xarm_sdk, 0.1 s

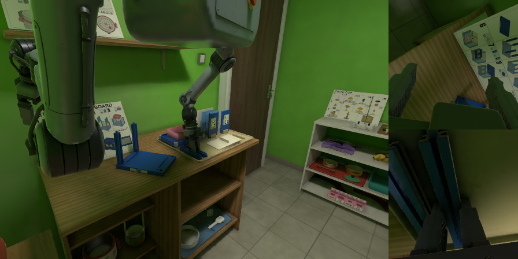R 269 -473 22, -27 8 -96, -30 -96 0, 21. L 524 128 333, 49 -11 -86, 47 -80 37, 94. Base. Camera -233 418 500, 47 -82 -33, -86 -51 2
right.set_servo_cartesian([269.0, -473.1, 21.6, -179.9, 16.2, -17.2])
right.set_gripper_position(192)
left.set_servo_cartesian([523.6, 127.6, 332.7, 156.7, -20.1, 39.2])
left.set_gripper_position(850)
base.move(0.0, 0.0, 0.0)

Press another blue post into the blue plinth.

right.set_servo_cartesian([266.8, -469.6, 51.6, -179.9, 15.5, -16.7])
right.set_gripper_position(3)
base.move(0.1, 0.0, 0.0)
